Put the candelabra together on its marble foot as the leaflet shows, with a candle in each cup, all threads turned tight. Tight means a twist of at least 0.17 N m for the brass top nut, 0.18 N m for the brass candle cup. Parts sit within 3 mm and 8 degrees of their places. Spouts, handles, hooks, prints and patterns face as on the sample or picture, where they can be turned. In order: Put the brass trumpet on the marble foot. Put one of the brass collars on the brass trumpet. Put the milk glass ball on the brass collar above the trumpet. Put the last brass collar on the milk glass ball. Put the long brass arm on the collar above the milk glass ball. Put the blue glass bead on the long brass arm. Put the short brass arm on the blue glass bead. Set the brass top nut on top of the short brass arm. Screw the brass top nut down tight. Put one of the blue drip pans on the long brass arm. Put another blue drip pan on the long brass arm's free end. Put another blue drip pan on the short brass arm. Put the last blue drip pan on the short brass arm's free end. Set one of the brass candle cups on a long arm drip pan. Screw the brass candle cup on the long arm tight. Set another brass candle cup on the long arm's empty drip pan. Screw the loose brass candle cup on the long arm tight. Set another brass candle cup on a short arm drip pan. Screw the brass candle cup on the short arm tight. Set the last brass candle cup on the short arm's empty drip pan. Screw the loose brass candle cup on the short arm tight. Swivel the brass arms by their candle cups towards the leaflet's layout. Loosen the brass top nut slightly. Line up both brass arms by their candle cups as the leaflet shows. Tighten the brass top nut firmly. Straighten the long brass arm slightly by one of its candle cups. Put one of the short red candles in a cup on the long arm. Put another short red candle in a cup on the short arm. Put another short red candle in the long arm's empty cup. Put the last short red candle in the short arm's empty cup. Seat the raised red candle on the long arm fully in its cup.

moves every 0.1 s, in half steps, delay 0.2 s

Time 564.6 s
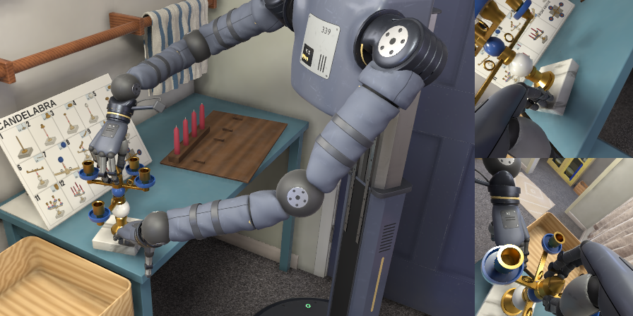C529 R430668523500600500467500406018t512530624i524562625m506563625r490543556l478542550e474612616 L447709497483598510549517415096t515512623i522394624m504394626r487393622l472396602e537637462

hold
Lm500503500
Ri497487496
Rt511516495i497490497m500494497
Rt504506499i499497499m500498499
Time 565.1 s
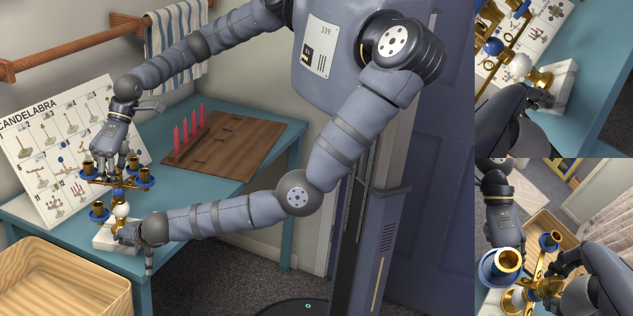C529 R430668523500600500462500407017t512530624i524563625m506562625r490543556l478542550e475612616 L447709497483598510549517415096t515512623i522394624m504394625r487393622l472396602e537637462

R502498498502500500500t500499500i500501500m500501500
R502498498502498500500t500498500i500502500m500502500
R502500500500498500500t501497500i500503500m500503500
R502500500500498500500t501497500i500504500m500504500
R502500500500498500500t503491500i500508500m500509500r500499502l500498504 Lm501504502
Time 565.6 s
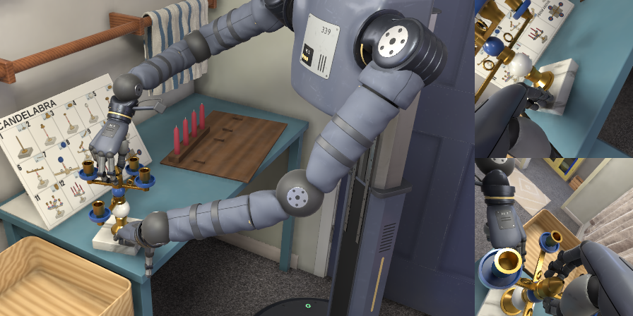C529 R430667523500600500463500407022t510527624i524565625m505564625r490543556l478542550e475612616 L447709497483598510549517415096t515512623i522394624m504394625r487393622l472396602e536637462

R500496500t503493500r500498506l500499503
R498488500t503496500m501506500r500499504l501498506
R498474500500504500500i499502500l501499503 L502508498
R500460500500508500500r500500502
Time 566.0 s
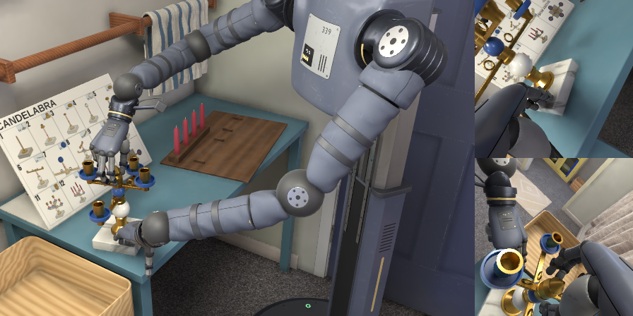C529 R431667523500600500464500407036t513520624i524572625m506571625r490541559l478540553e475612616 L447709497483598510549517415096t515512623i522394624m504394626r487393622l472396602e536637462

R500454502500516500500l500500502
R498454502500522500500t501500500r500500502 Lm501504501
R498472500500516500500r500500502
Rr500500502l500500502
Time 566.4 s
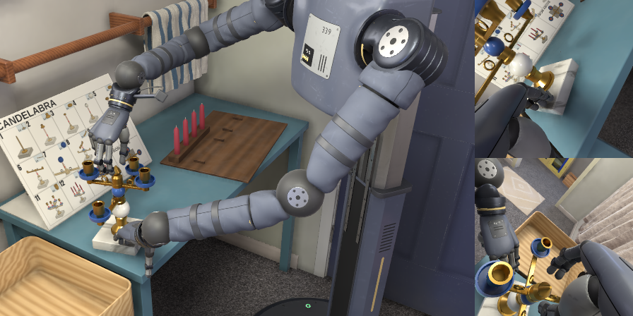C529 R431658523500600500456500410039t514520624i523574625m506574625r490541562l478539557e474610617 L447709497483598510549517415096t515512623i522394624m504393626r487393622l472396602e536637462

Rr500500502 Lm501504500
Rl501500501
Rr500499501
Rr500499501
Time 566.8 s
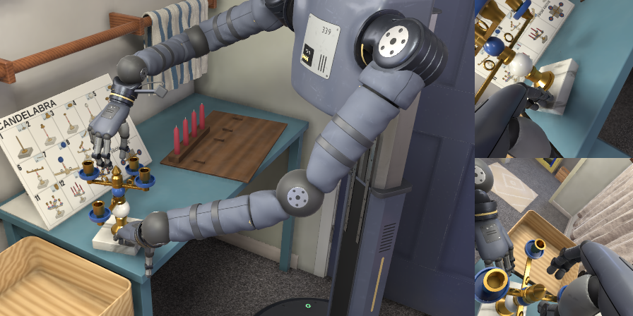C529 R430655523500600500452500413039t515520624i523574625m506574625r490541565l478539559e474609618 L447709497483598510549517415096t515512623i522394624m504393625r487393622l472396602e536637462

hold
R502502498
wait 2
Lm501504502
hold
